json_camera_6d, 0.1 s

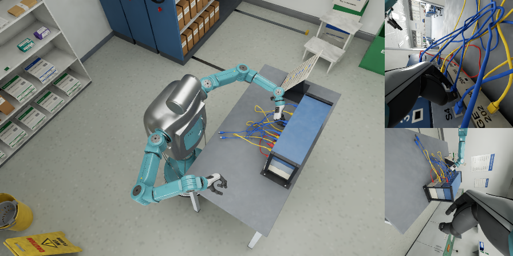R 154 311 1365, 60 68 41, 57 -73 38, 14, tips 15 26 124, 15 68 126, 6 44 74. L 614 -26 1823, 59 69 42, 57 -72 39, 3, tips 16 -34 124, 16 -58 126, 6 -45 62. Base. Camera 2526, -9 -52 -85
{"right": {"position": [0.154, 0.311, 1.365], "rotation": [-0.559, -0.010, 0.829, 0.571, -0.730, 0.376], "gripper": 0.014, "thumb": [0.015, 0.026, 0.124], "index": [0.015, 0.068, 0.126], "middle": [0.006, 0.044, 0.074]}, "left": {"position": [0.614, -0.026, 1.823], "rotation": [-0.568, -0.007, 0.823, 0.570, -0.724, 0.388], "gripper": 0.003, "thumb": [0.016, -0.034, 0.124], "index": [0.016, -0.058, 0.126], "middle": [0.006, -0.045, 0.062]}, "base": [0.000, 0.000, 0.000]}

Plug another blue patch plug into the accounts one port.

{"right": {"position": [0.154, 0.311, 1.365], "rotation": [-0.560, -0.010, 0.829, 0.571, -0.730, 0.376], "gripper": 0.014, "thumb": [0.016, 0.027, 0.124], "index": [0.015, 0.067, 0.125], "middle": [0.006, 0.044, 0.074]}, "left": {"position": [0.619, -0.024, 1.821], "rotation": [-0.568, -0.005, 0.823, 0.569, -0.725, 0.388], "gripper": 0.000, "thumb": [0.017, -0.049, 0.119], "index": [0.018, -0.043, 0.120], "middle": [0.006, -0.045, 0.063]}, "base": [0.000, 0.000, 0.000]}
